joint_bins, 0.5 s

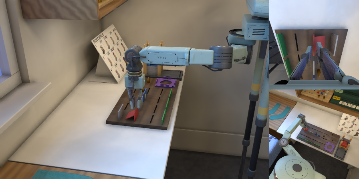R joints -77 104 94 84 75 88 -95, 701 327 91, 0 0 -100, 100 -2 0, 14. Torso joints 618. Base. Camera 410 1566 770, 21 -88 -43, -98 -22 -3

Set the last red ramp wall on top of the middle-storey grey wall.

128 127 129 127 128 127 129 30 128 128 128 128
